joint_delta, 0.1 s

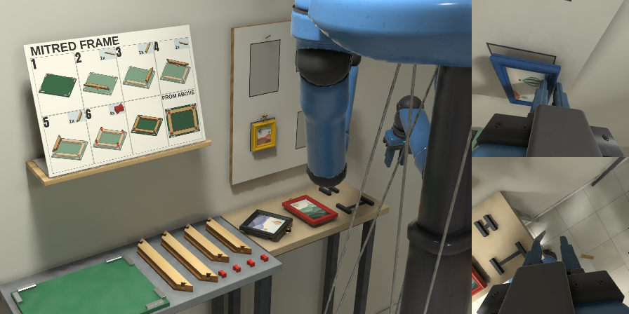R joints 32 -10 121 0 -91 -10, 397 -405 129, 30 -18 -94, -37 -93 6, 36. L joints -51 22 120 -35 -57 111, 545 -174 531, 93 -37 0, 0 0 100, 15. Torso joints 780. Camera -835 1064 946, 75 -52 -40, -56 -83 1

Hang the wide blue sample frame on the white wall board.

L508500488504514504485
